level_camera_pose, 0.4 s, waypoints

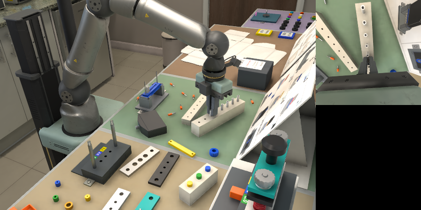R 142 564 836, 0 100 0, 61 0 -79, 7. Camera 623, -3 54 84, 100 6 0
R536641459500600500561500421007

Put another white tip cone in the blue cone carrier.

R536632459500600500561500421004
